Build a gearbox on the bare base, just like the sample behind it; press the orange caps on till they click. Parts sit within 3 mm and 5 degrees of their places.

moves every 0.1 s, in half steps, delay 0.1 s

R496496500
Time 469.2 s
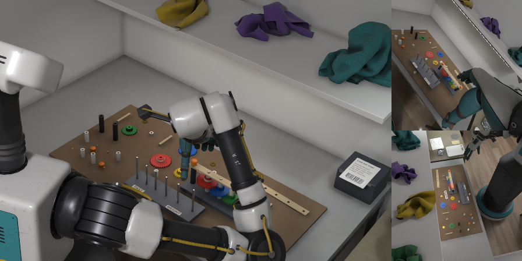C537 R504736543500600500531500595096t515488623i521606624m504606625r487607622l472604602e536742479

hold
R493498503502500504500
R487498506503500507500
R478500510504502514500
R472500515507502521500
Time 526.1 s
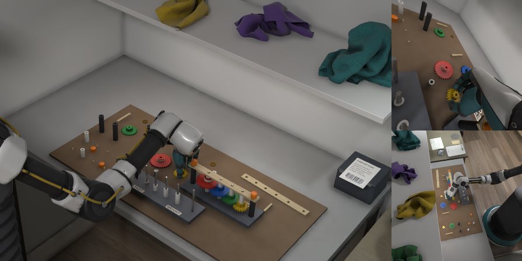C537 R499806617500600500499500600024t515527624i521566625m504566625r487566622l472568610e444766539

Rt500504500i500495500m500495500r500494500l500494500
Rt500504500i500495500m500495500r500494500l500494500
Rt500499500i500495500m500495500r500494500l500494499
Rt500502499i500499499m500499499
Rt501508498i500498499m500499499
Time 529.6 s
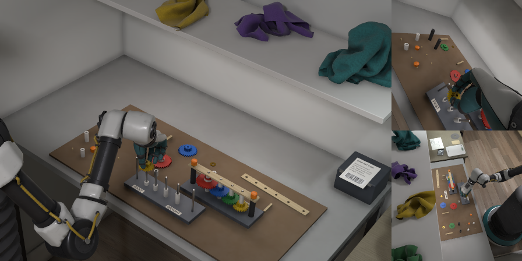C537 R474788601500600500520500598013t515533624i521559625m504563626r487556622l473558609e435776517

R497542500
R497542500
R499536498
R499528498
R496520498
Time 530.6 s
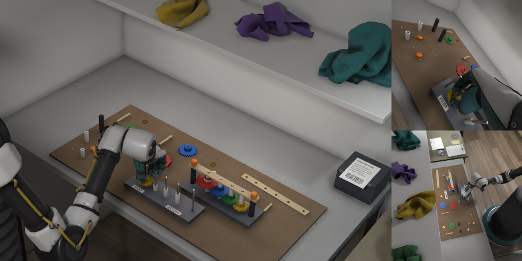C537 R474800601500600500520500598013t515533624i521559625m504563625r487556622l473558609e430779515

Rt500502500i500499500m500498500
Rt500499500i500501500m500501500r500501500l500501500
Rt500497500i500504500m500503500r500504500l500504500
Rt500495500i500506500m500505500r500506500l500506500
Rt500494500i500509500m500506499r500509500l500509500
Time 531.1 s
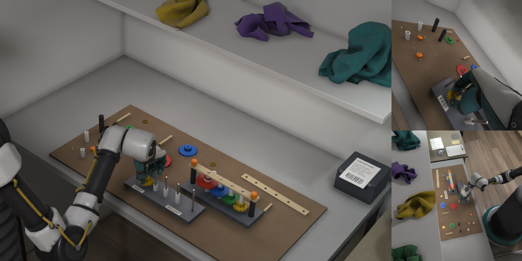C537 R474800601500600500520500598020t515529624i521563625m504566626r487560622l473562609e430779515

Rm500503499r500510500l500509500
Ri500503500
hold
hold
R497492500
R497470500
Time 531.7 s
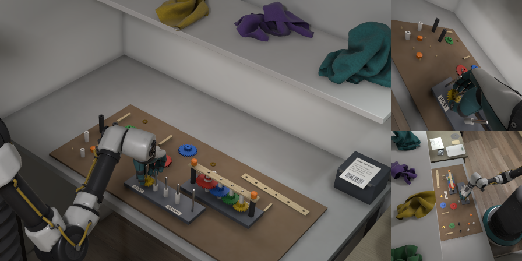C537 R474800601500600500520500598029t515525624i521569625m504569625r487570622l473571609e430779515

R498444501
R497422502
R490416507500496500500
R469436529500484500500
R447466556500472500500
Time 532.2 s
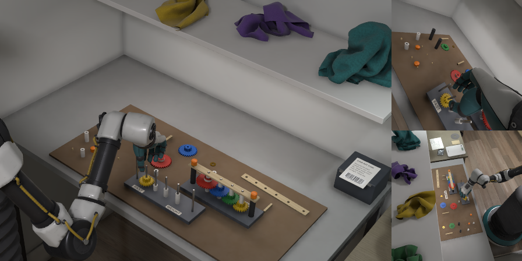C537 R473784603500600500517500599029t515525624i521569625m504569625r487570622l473571609e435776522

R434490570500466500500
R434502570500464500500
R433508568500464500500
R433512568500466500500
R433514568500466500500
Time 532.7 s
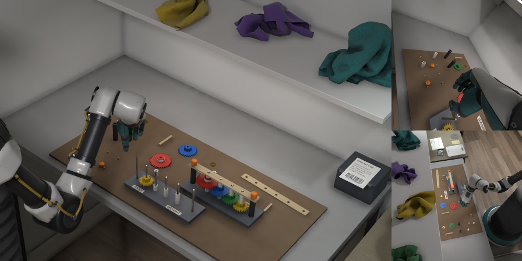C537 R456783621500600500486500599029t515525624i521569625m504569625r487570622l473571609e419776547

R433516568500464500500
R435518567502466499500
R433520568502466499500
R437518563500468500500
R440518560500468500500
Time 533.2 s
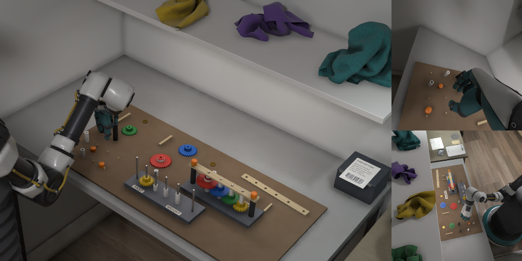C537 R439789640500600500455500589029t515525624i521569625m504569625r487570622l473571609e407770564

R450518551502474499500
R456516544502478499500
R463512537500480500500
R469508529500484500500
R482504516
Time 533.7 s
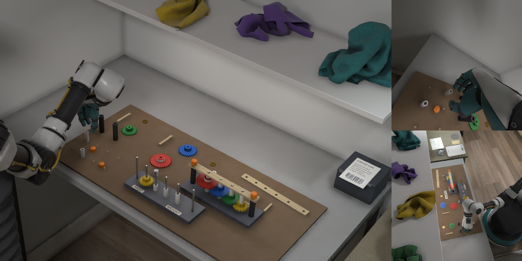C537 R428794652500600499436501577029t515525624i521569625m504569625r487570622l473571609e403763572

hold
hold
hold
R496512498t501501500r500496500l500497500
R495526496t501505499i499498500m500499500
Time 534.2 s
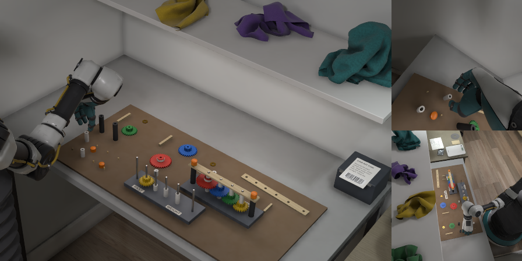C537 R427795653500600500435500576029t515525624i521569625m504569625r487570622l473571609e403763572

R495532496t501500500i500501500m501500500
R499528498t500504500i500498500m500499500
R499524498t500501501i500497500m500496500
R499516498t500502500i500499500m500499500
R497506500i500498500m500497500
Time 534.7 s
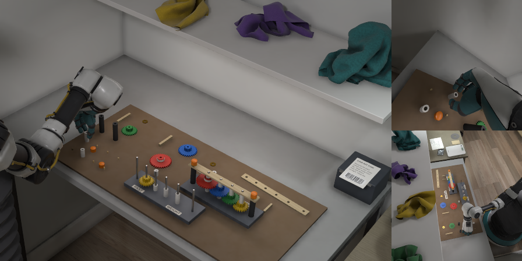C537 R426803653500600500435500576023t515529624i521566625m504567625r487566622l473568609e403765571

R497500500t500503499m500499500
Rt499499500m500498500
Rt500503500m500499500
Rt500502501i500496500m500496500r500495500l500496500
Rm500496500
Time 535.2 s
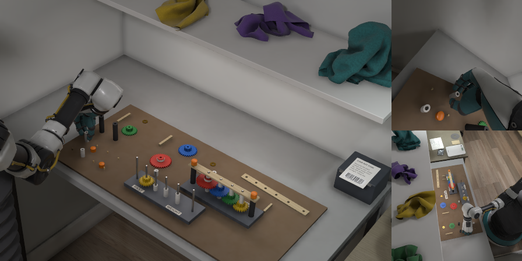C537 R426804653500600500435500576018t515532624i521564625m504564625r487565622l473567609e403765571

Rt500503500i500496500m500496500r500494500l500496500
Rt500504500i500496500m500496500r500494500l500496500
Rt500504500i500496500m500496500r500496500l500496500
Rt500504500i500496500m500496500l500496500
Rt500503499i500498500m500499500
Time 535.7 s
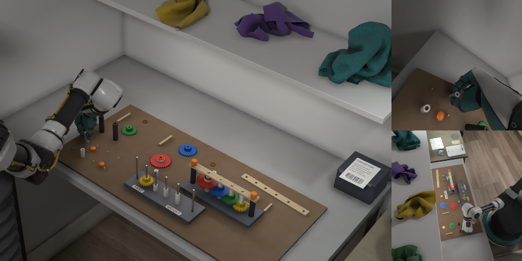C537 R426804653500600500435500576007t516536625i521557625m504558625r487557622l472560609e403765571

Rt500503499r500497500l500495500
Rt500505498i500498499m500498499r500495500l500495500
Rt500504499
hold
hold
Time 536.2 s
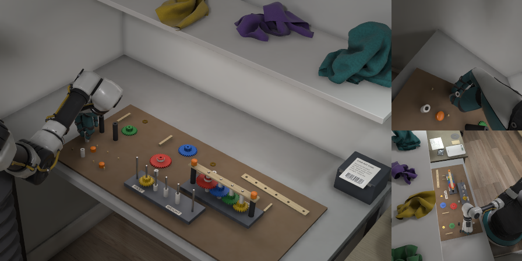C537 R426804653500600500435500576006t516537624i521557625m504558625r487552622l472554609e403765571

R499484498
R500470497
R506460491502504499500
R513456483500508500500
R527454468500514500500
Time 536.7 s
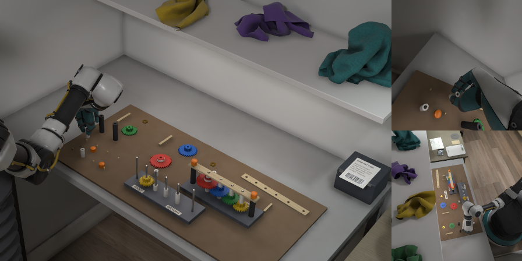C537 R428797651500600500437500578006t516537624i521557625m504558625r487552622l472554609e403765570

R538452458500520500500
R549454445500526500500
R556454437500528500500
R561458431498530501500
R563462430498532501500
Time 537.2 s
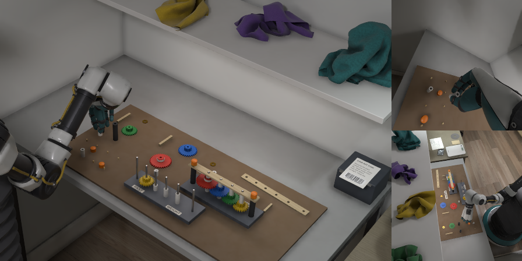C537 R442785636500600501457499590006t516537624i521557625m504558625r487552622l472554609e410771561

R564468432500534500500
R565470429500534500500
R566472428498532501500
R566476428497532500500
R563482430499532498500
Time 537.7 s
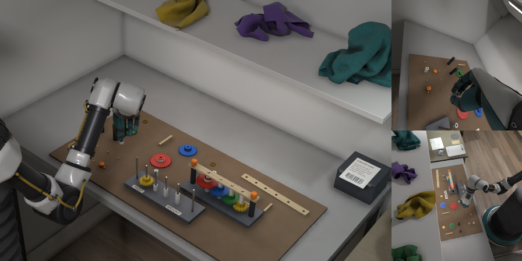C537 R460778617500600500487500599006t516537624i521557625m504558625r487552622l472554609e427775542

R558486436500530500500
R551492444500526500500
R544498451500524500500
R532510462500518500500
R521516475500512500500
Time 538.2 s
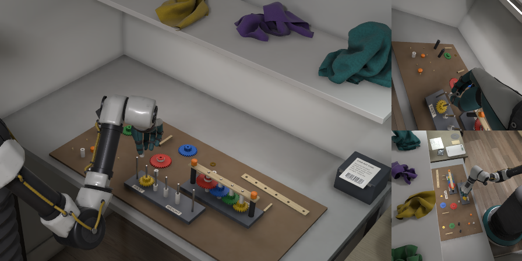C537 R473778603500600500510500599006t516537624i521557625m504558625r487552622l472554609e441772520

R509510489
R502502496
hold
hold
R497504500
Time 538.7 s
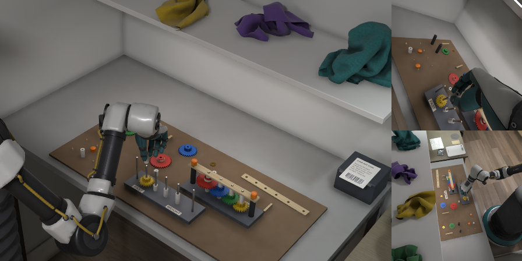C537 R474780601500600500512500599006t516537624i521557625m504558625r487552622l472554609e442772516

R499512498
R499514498
R498512501
R498516501
R497522500
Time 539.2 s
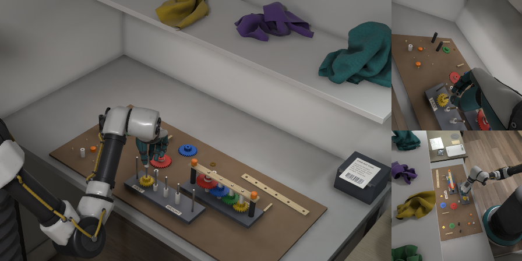C537 R475784601500600500512500599006t516537624i521557625m504558625r487552622l472554609e440773516

R496530498
R496536498
R497530500
R497522500
R497510500
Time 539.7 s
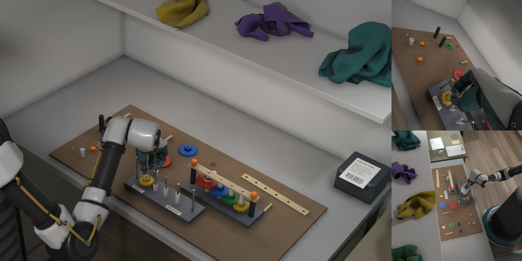C537 R475793601500600500512500599006t515537624i521557625m504558625r487552622l472554609e436776514

hold
hold
Rt500502499
Rt500501500i500499500m500499500
Rt500499500i500501500m500501500r500501500l500501500
Rt500497500i500503500m500503500r500504500l500504500
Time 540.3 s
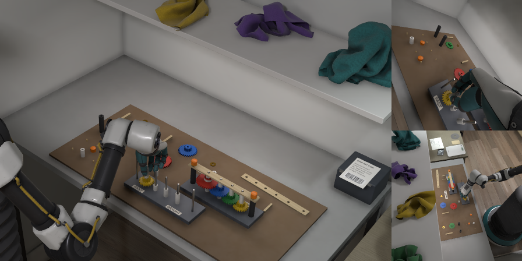C537 R475793601500600500512500599006t515536624i521557625m504558625r487552622l472554609e436776514

Rt500495500i500505500m500505500r500506500l500506500
Rt500489500i500511500m500512500r500518500l499512501
Rt500490500m500509500r500515500l498514501
Rl500510500
Rl501506499
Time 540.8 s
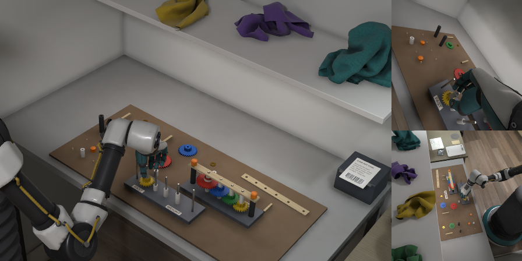C537 R475793601500600500512500599028t515526624i521568625m504569625r487569622l471569610e436776514

hold
Rl501501500
hold
R497492500
R497470500
R496446505
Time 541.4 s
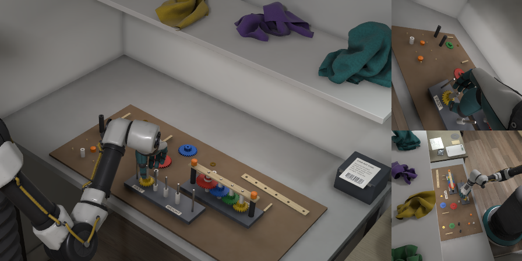C537 R475792601500600500512500599031t515524624i521569625m504570625r487570622l473572609e437775514

R492440526
R485450551
R479472577500502500500
R473494593
R471508597499502498500
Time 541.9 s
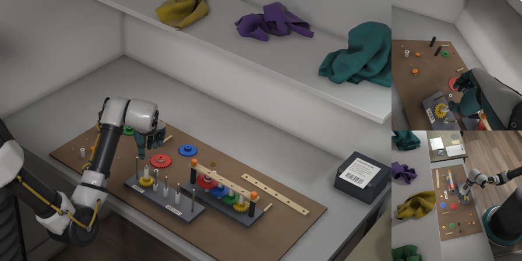C537 R472782613500600501513500599031t515524624i521569625m504570625r487570622l473572609e430775538

R472516594
R472520594
R473522593502502499500
R473524593
R472526592
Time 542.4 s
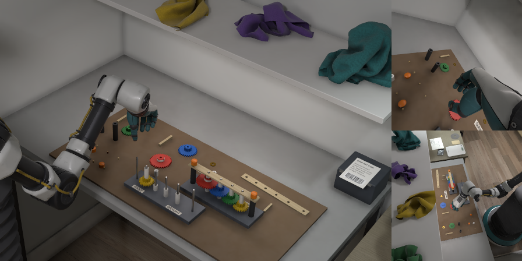C537 R465787639500600500514500599031t515524624i521569625m504570625r487570622l473572609e417769561

R476526586500502497500
R477526581
R480524571502502499500
R483520559
R486516549
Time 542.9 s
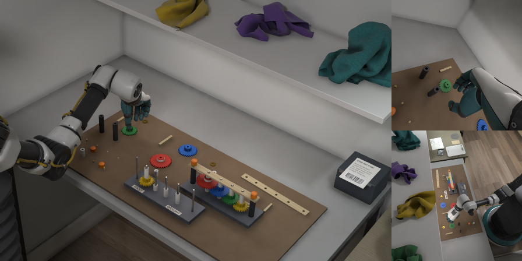C537 R460794661500600499515501599031t515524624i521569625m504570625r487570622l473572609e413759574

R490514537502502499500
R492506520
R496500505
hold
R499498498
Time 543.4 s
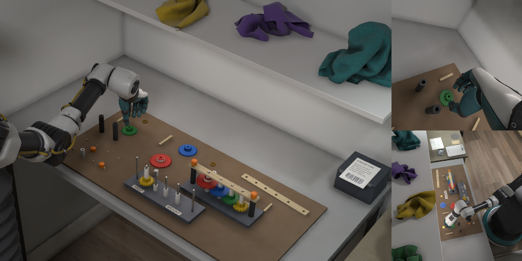C537 R458797668500600500516500599031t515524624i521569625m504570625r487570622l473572609e413755577

hold
R497498500
R496510501
R494524502
R494530499
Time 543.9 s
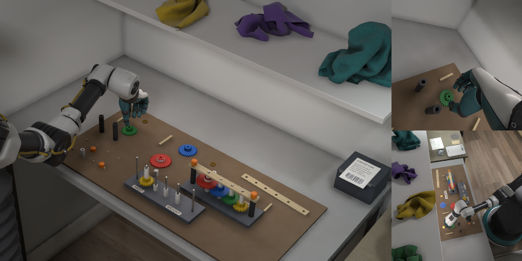C537 R458799668500600500516500599031t515524624i521569625m504570625r487570622l473572609e413755577

R497528500
R497524500
R497514500
R497506500
hold
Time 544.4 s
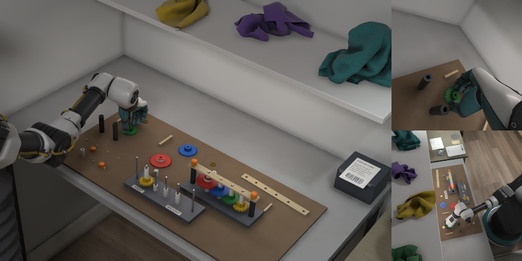C537 R458806668500600500516500599031t515524624i521569625m504570625r487570622l473572609e413755577

hold
hold
Rt500504500i500496500m500495500r500495500l500495500
hold
Rt500504500i500495500m500495500r500494500l500495500
Rt500503500i500495500m500495500r500494500l500495500
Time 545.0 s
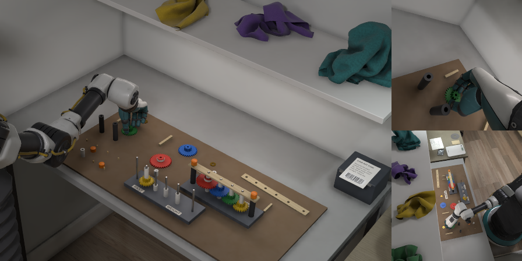C537 R458806668500600500516500599023t515528624i521565625m504565625r487565622l473567609e413755577

Rt500503500i500495500m500495500r500494500l500495500
Rt500503500i500495500m500495500r500494500l500495500
Rt500499500i500497500m500499500r500495500l500495500
Rt500504499i499498499m500499499l500496500
Rt500510497i499497498m500498498
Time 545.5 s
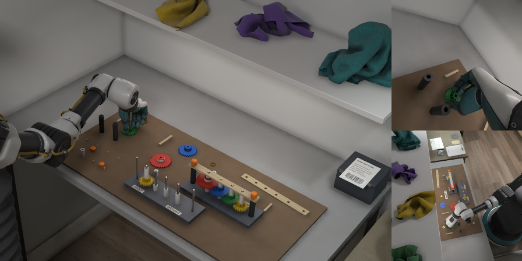C537 R458806668500600500516500599018t515528624i521561626m504561626r487557622l472559609e413755577

Rt501514496i499495498m500497498
hold
Ri500494498m501495498l500499500
Rt500509498m501494498r500499500
hold
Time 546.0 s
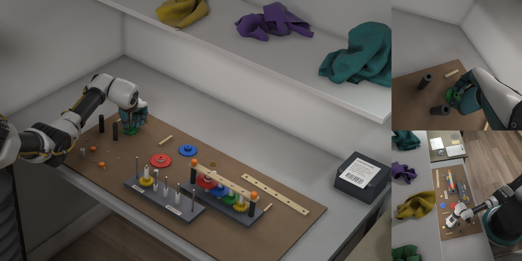C537 R458806668500600500516500599015t516531623i521560625m504562625r487556622l472558609e413755577

hold
R498484497
R500470493
R505462479500502500500t500511497i499495499
R510462463500506500500
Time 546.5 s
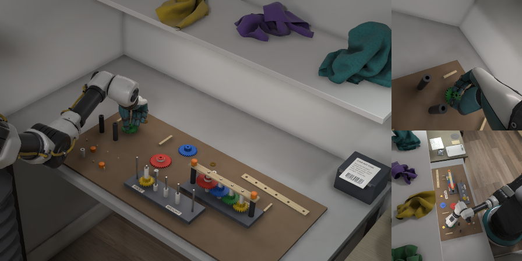C537 R458802666500600500516500599015t516531624i521560625m504562625r487555622l472558609e413757576

R516460447500508500500
R519456434500508500500
R525456422500510500500
R528456413500510500500
R528456408498510501500
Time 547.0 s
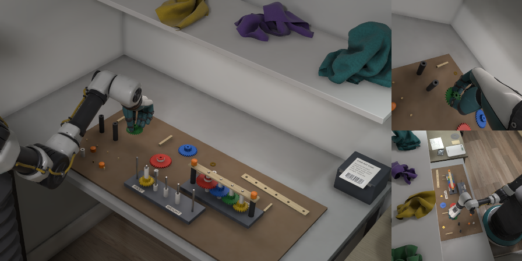C537 R464791648501600501525499597015t516531624i521560625m504562625r487555622l472557609e413767565

R529458407498512501500
R529464407498512501500
R529468407498512501500
R530470405498512501500
R531474403498512501500
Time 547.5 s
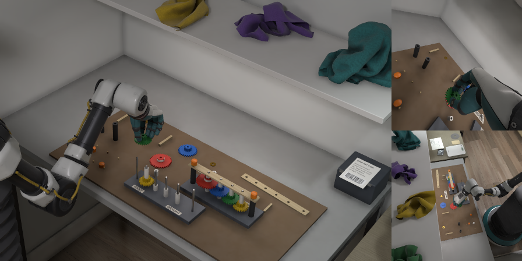C537 R472782623500600501535499594015t516531624i521560625m504562625r487555622l472557609e422775548

R529480407500510500500
R527486414500510500500
R524494424498510501500
R519502434498508501500
R514508448500506500500
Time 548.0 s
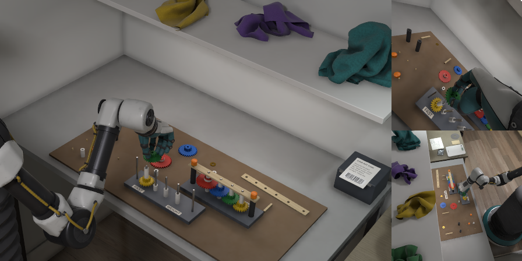C537 R479780601500600500544500590015t516531624i521560625m504562625r487555622l472557609e436775522

R511508460500504500500
R505504476
hold
Rt499510497m501493498
hold
